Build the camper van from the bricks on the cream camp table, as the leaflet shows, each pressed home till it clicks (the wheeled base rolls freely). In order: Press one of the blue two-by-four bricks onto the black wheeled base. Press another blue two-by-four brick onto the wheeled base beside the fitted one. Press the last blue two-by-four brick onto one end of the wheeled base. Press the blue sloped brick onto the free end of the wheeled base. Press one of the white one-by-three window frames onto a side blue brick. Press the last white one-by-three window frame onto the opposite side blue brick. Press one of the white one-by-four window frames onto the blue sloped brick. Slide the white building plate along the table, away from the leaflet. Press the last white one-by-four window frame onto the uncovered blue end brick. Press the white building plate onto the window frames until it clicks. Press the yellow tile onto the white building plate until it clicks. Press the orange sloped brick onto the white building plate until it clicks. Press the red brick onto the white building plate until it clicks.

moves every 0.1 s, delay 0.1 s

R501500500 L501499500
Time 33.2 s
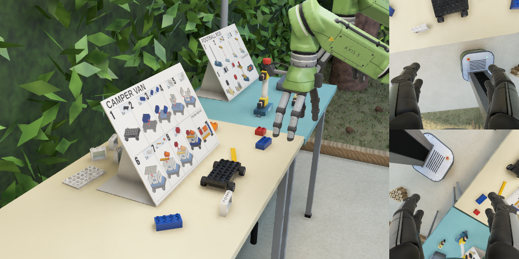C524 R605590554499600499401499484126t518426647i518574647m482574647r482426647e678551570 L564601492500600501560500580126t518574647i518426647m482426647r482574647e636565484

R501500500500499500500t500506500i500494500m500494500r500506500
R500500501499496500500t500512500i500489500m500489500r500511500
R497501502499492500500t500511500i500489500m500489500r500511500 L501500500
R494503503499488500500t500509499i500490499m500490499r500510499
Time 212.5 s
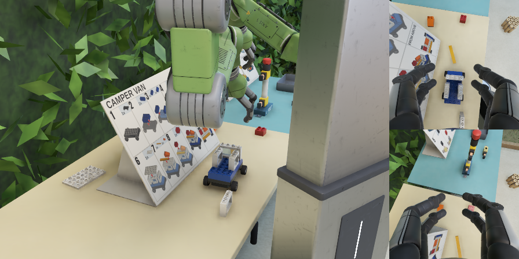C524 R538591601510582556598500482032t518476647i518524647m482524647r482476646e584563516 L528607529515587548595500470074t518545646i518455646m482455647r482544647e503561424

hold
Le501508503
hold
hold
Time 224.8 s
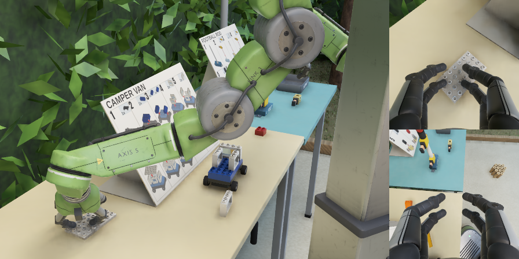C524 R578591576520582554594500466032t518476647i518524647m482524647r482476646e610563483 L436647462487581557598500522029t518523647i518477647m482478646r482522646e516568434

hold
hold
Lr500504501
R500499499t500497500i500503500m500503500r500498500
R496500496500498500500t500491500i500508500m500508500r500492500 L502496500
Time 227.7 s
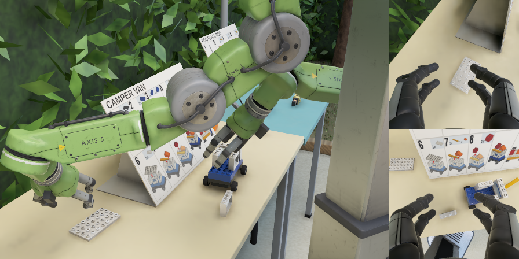C524 R519620486454584528551498586078t518453647i518547647m482547647r482453647e624570478 L431631458504577564600500494060t518538647i518462647m482462647r482538647e502563431

R501533492499488500500
R501524497499492501500
R501515500499496501500
R501507500
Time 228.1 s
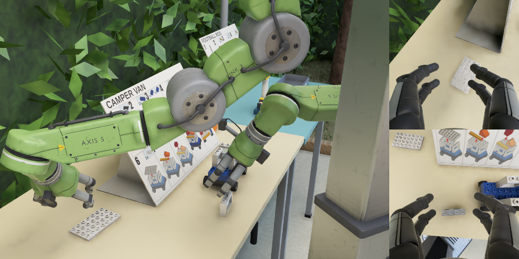C524 R518634481451585519535499594078t518453647i518547647m482547647r482453647e625572478 L431631458504577564600500494060t518538647i518462647m482462647r482538647e502563431

hold
hold
hold
hold
R502504500500499500500
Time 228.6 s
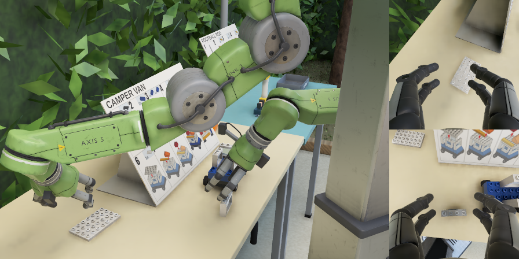C524 R518636481450585518534500594078t518453647i518547647m482547647r482453647e626572478 L431631458504577564600500494060t518538647i518462647m482462647r482538647e502563431

R503509498
R503513498
R502516499
R501513500
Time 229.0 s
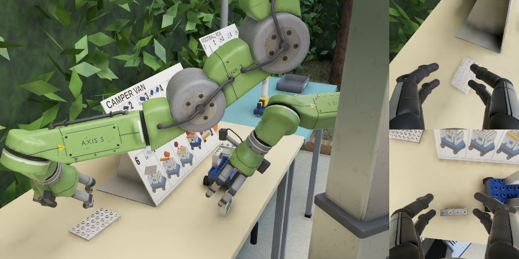C524 R519640481450585517533500594078t518453647i518547647m482547647r482453647e626573478 L431631458504577564600500494060t518538647i518462647m482462647r482538647e502563431

R501509500
R502505500
hold
hold
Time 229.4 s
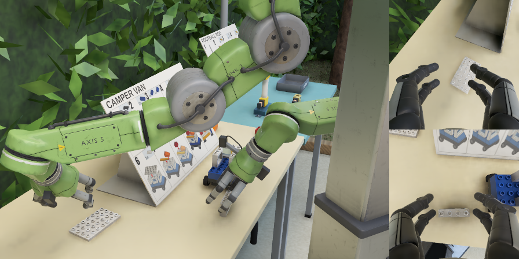C524 R519644481450585517533500594078t518453647i518547647m482547647r482453647e625573478 L431631458504577564600500494060t518538647i518462647m482462647r482538647e502563431

Rt500506500i500495500m500495500r500506500
Rt500512500i500489500m500489500r500511500
Rt500512500i500488500m500489500r500512500
Rt500512500i500488500m500488500r500512500
Rt500502499i500497499m500496499r500504499
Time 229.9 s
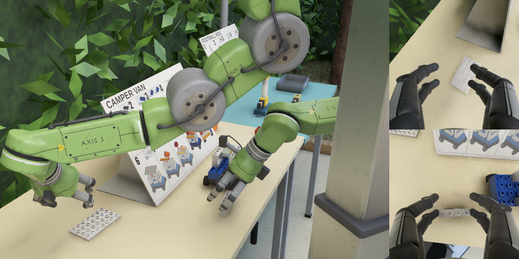C524 R519644481450585517533500594056t518465647i518536647m482539647r482462647e625573478 L431631458504577564600500494060t518538647i518462647m482462647r482538647e502563431

Rt500507498i500487497m500483497r500517497
Rt500516495i500475492m500469491r500531491
Rt500522493i500467488m500460487r500540487
Rt500514495i500480492m500463488r500537488
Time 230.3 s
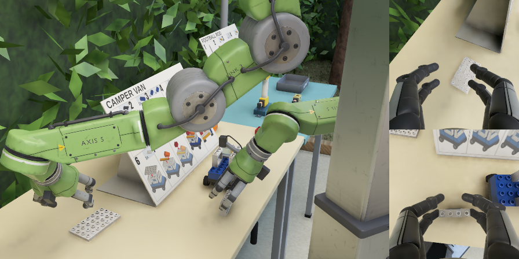C524 R519644481450585517533500594021t518479643i518516642m482537646r482464646e625573478 L431631458504577564600500494060t518538647i518462647m482462647r482538647e502563431

Rt500487505i500519507m500492500r500507500
Rm500490500r500508500
Rm500489500r500510500
Rt500496501m500487499r500513500
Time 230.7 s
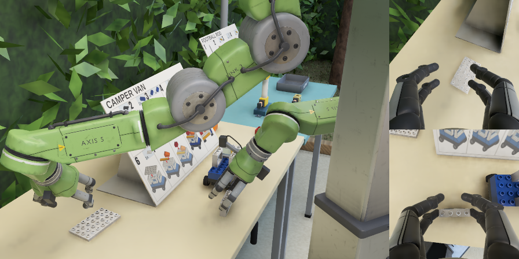C524 R519644481450585517533500594037t518472646i518525646m482538647r482462647e625573478 L431631458504577564600500494060t518538647i518462647m482462647r482538647e502563431

Rm500485498r500514499
Rm500484498r500516498
Rm500482498r500517498
Rm500481497r500518497
R501501501m500479497r500520497
Rm500478496r500521496
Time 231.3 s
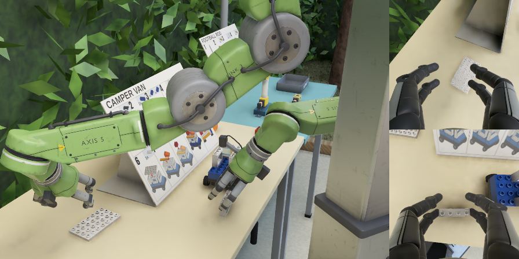C524 R519644481450585517533500594043t518471647i518529647m482537648r482463648e625573478 L431631458504577564600500494060t518538647i518462647m482462647r482538647e502563431

Rm500477495r500523495
Rm500476495r500524495
Rm500475494r500525494
R501500500m500473494r500527494
R502495500m500472493r500528493
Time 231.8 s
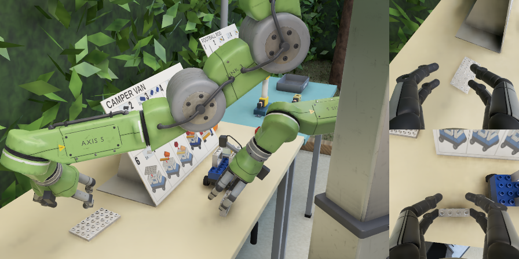C524 R519644481450585517533500594043t518471647i518529647m482537648r482463648e625573478 L431631458504577564600500494060t518538647i518462647m482462647r482538647e502563431

R501490500m500471492r500529492
R501485500500503500500m500470492r500530492
R501484500500508500500m500469491r500532491
R501485502500513500500m500468491
